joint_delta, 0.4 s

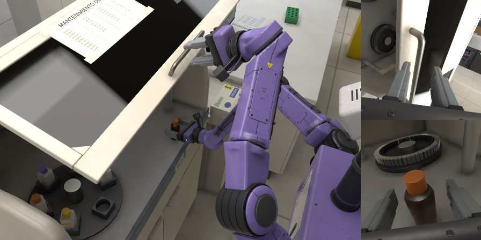R joints 105 34 17 90 -28 65 139, 673 -380 65, 94 -20 -26, -21 -98 0, 80. L joints 138 1 103 65 -68 -105 3, 503 -94 663, 85 -18 -49, 49 -2 87, 35. Torso joints 833. Camera 252 587 1132, 27 -66 -70, -91 -42 5

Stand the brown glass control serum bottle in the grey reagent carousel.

R499499501497501497501460 L500500500499500500500500
